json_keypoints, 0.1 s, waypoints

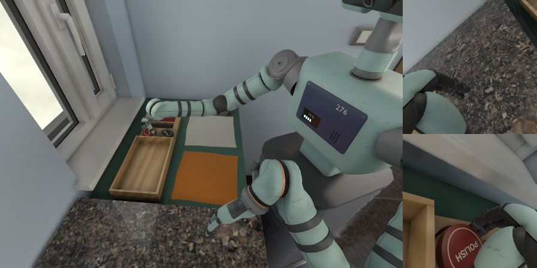R 563 -472 34, 0 0 -100, 44 -90 0, 60, tips 12 4 105, 18 77 105, 4 77 105. L 421 114 155, 0 0 -100, -100 0 0, 81, tips 13 10 103, 18 -89 104, 3 -90 105. Base. Camera 550 297 663, -24 -71 -66, -95 33 0
{"right": {"points": [562.3, -472.4, 153.9, 544.9, -436.0, 34.1, 580.4, -507.7, 33.8], "thumb": [12.5, 4.0, 104.5], "index": [17.7, 76.7, 105.5], "middle": [3.8, 76.6, 105.4]}, "left": {"points": [421.2, 114.1, 274.7, 370.6, 114.2, 154.8, 471.2, 114.2, 154.6], "thumb": [12.8, 10.3, 103.3], "index": [17.8, -89.0, 104.3], "middle": [3.4, -89.5, 105.2]}, "base": [0.0, 0.0, 0.000]}

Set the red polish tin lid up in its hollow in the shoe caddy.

{"right": {"points": [560.9, -472.6, 154.2, 544.7, -434.5, 34.1, 580.6, -509.2, 34.2], "thumb": [12.4, 1.8, 104.5], "index": [17.8, 78.6, 105.4], "middle": [3.8, 77.6, 105.5]}, "left": {"points": [421.3, 114.4, 274.6, 370.8, 114.4, 154.7, 471.4, 114.4, 154.5]}, "base": [-0.1, 0.0, 0.000]}
